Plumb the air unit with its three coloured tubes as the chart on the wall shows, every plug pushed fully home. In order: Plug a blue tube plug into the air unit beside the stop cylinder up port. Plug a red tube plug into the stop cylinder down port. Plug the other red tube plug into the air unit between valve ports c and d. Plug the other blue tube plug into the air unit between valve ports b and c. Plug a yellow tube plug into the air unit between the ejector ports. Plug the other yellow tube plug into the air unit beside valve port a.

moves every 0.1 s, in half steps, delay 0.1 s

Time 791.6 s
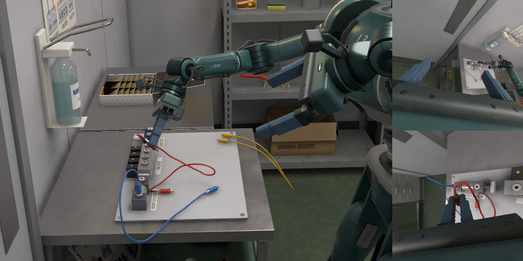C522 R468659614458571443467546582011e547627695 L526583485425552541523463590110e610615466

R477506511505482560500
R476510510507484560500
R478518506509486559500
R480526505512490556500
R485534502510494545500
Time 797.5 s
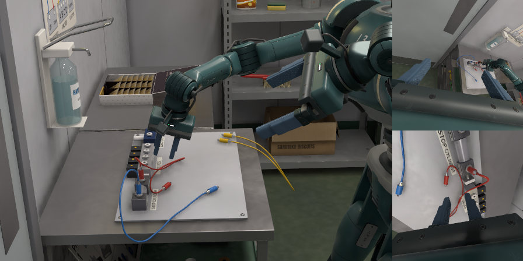C522 R477670621481594528402479504031e532617666 L526583485425552541523463590110e610615466

R501548495523488473500
R501550497512492484500
R499544498
R500526500
hold
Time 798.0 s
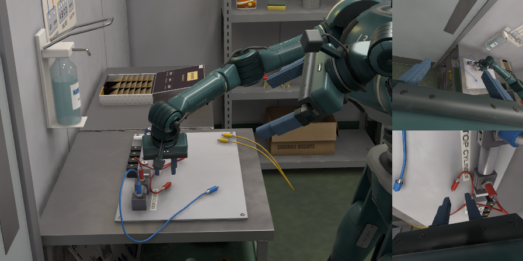C522 R478682619497590544400501492031e532618647 L526583485425552541523463590110e610615466

hold
hold
R501514497
R502528496500498500500
R502532496
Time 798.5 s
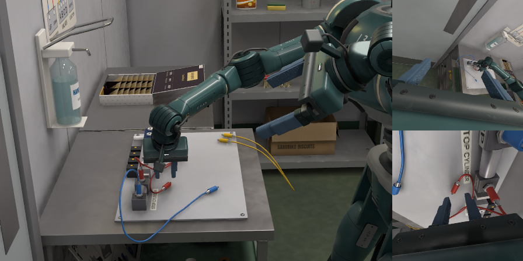C522 R478684619497590543400500492031e533619646 L526583485425552541523463590110e610615466

R502530499
R500526500
R500518500
R499508498
hold
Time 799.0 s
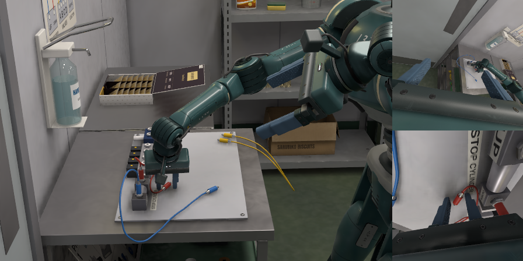C522 R478691619496590544400500491031e534622644 L526583485425552541523463590110e610615466

hold
hold
R500504500501500502469
hold
R500504500498500501500
hold
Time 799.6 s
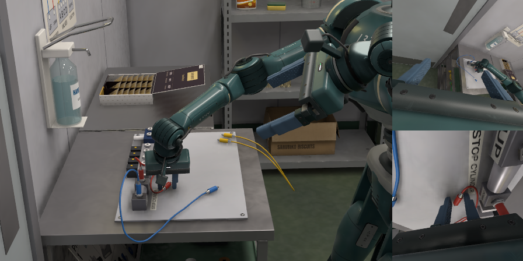C522 R479691619496589544400500490021e534622643 L526583485425552541523463590110e610615466

hold
hold
hold
hold
R498482504
R497456511500502500500
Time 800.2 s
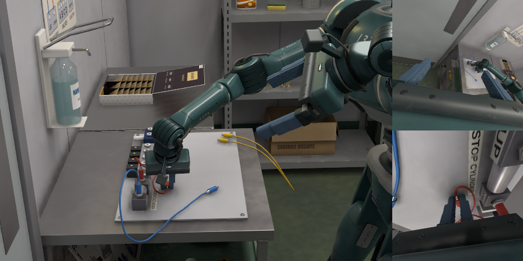C522 R479691619496590544400500490011e534622644 L526583485425552541523463590110e610615466

R495434524495506507500
R494426538489512518500
R491430552484516528500e502486610
R488438563478520534500
R485448566474522536500
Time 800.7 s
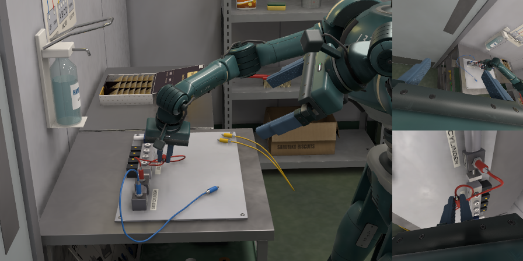C522 R476672630482592534402480503011e533617670 L526583485425552541523463590110e610615466

R485456566472522535500
R484462565467524535500
R484468565465524535500
R483474563460524535500
R484480560457524534500
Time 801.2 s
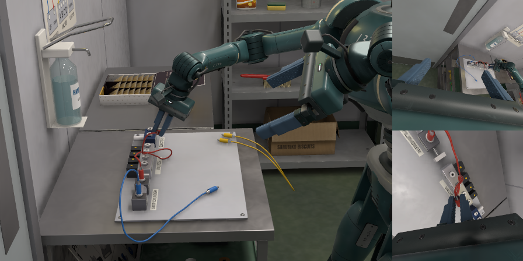C522 R472662646459590514416457532011e541617692 L526583485425552541523463590110e610615466

R482484557455522531500
R483488554453522527500
R483494549451522526500
R482498545448518526500
R481504543444516523500
